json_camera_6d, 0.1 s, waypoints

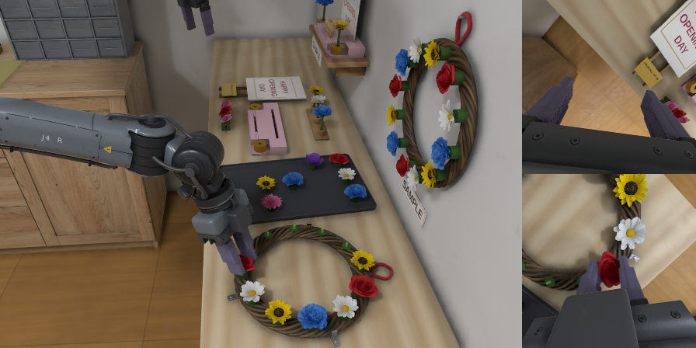R -33 152 747, 31 85 43, -52 53 -67, 28. L -191 -456 1320, 15 78 61, 64 39 -66, 94. Base. Camera 644, 0 -78 -62
{"right": {"position": [-0.033, 0.152, 0.747], "rotation": [0.796, 0.017, -0.605, -0.522, 0.527, -0.671], "gripper": 0.028}, "left": {"position": [-0.191, -0.456, 1.320], "rotation": [0.750, -0.491, 0.444, 0.644, 0.390, -0.658], "gripper": 0.094}, "base": [0.000, 0.000, 0.000]}

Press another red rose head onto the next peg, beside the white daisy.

{"right": {"position": [-0.033, 0.157, 0.751], "rotation": [0.797, 0.013, -0.604, -0.518, 0.529, -0.672], "gripper": 0.027}, "left": {"position": [-0.191, -0.456, 1.320], "rotation": [0.750, -0.490, 0.444, 0.644, 0.391, -0.658], "gripper": 0.094}, "base": [0.000, 0.000, 0.000]}
